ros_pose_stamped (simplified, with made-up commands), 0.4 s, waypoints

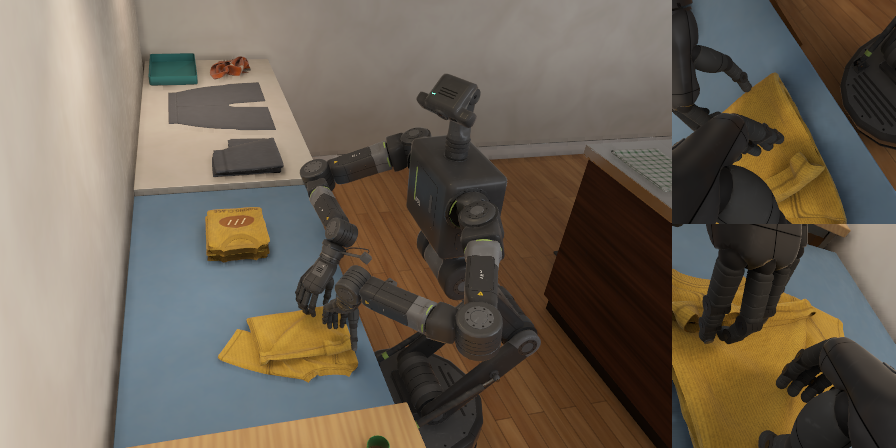R 400 98 55, 0 -1 -100, 79 61 -1, 43, tips 15 18 125, 21 76 125, 4 76 125, -13 76 122, -28 79 109. L 359 242 77, -2 24 -97, -6 97 24, 96, tips 15 12 123, 21 -105 125, 4 -106 125, -13 -107 122, -28 -103 103. Base. Camera 720 1297 1153, -24 -80 -55, -97 24 6
right_pose: {position: {x: 0.4003, y: 0.0982, z: 0.0550}, orientation: {x: 0.442, y: 0.897, z: -0.003, w: 0.000}}
right_gripper: {position: 0.0431}
right_thumb: {thumb_x: 0.0152, thumb_y: 0.0176, thumb_z: 0.1245}
right_index: {index_x: 0.0207, index_y: 0.0757, index_z: 0.1254}
right_middle: {middle_x: 0.0040, middle_y: 0.0758, middle_z: 0.1255}
right_ring: {ring_x: -0.0125, ring_y: 0.0764, ring_z: 0.1217}
right_little: {little_x: -0.0276, little_y: 0.0787, little_z: 0.1091}
left_pose: {position: {x: 0.3587, y: 0.2420, z: 0.0772}, orientation: {x: 0.031, y: -0.992, z: -0.122, w: 0.006}}
left_gripper: {position: 0.0960}
left_thumb: {thumb_x: 0.0150, thumb_y: 0.0121, thumb_z: 0.1230}
left_index: {index_x: 0.0210, index_y: -0.1046, index_z: 0.1246}
left_middle: {middle_x: 0.0039, middle_y: -0.1063, middle_z: 0.1252}
left_ring: {ring_x: -0.0127, ring_y: -0.1073, ring_z: 0.1219}
left_little: {little_x: -0.0279, little_y: -0.1028, little_z: 0.1031}
base: {forward: 0.0000, left: 0.0000, turn_left: 0.000}

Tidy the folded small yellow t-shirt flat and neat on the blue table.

right_pose: {position: {x: 0.4029, y: 0.0991, z: 0.0348}, orientation: {x: 0.446, y: 0.895, z: -0.002, w: 0.001}}
right_gripper: {position: 0.0441}
right_thumb: {thumb_x: 0.0149, thumb_y: 0.0176, thumb_z: 0.1248}
right_index: {index_x: 0.0207, index_y: 0.0753, index_z: 0.1253}
right_middle: {middle_x: 0.0040, middle_y: 0.0756, middle_z: 0.1254}
right_ring: {ring_x: -0.0120, ring_y: 0.0762, ring_z: 0.1217}
right_little: {little_x: -0.0276, little_y: 0.0788, little_z: 0.1091}
left_pose: {position: {x: 0.3565, y: 0.2413, z: 0.0501}, orientation: {x: 0.018, y: -0.991, z: -0.130, w: 0.003}}
left_thumb: {thumb_x: 0.0152, thumb_y: 0.0124, thumb_z: 0.1227}
left_index: {index_x: 0.0210, index_y: -0.1062, index_z: 0.1247}
left_middle: {middle_x: 0.0040, middle_y: -0.1063, middle_z: 0.1252}
left_ring: {ring_x: -0.0127, ring_y: -0.1067, ring_z: 0.1219}
left_little: {little_x: -0.0284, little_y: -0.1033, little_z: 0.1027}
base: {forward: -0.0001, left: 0.0009, turn_left: 0.000}
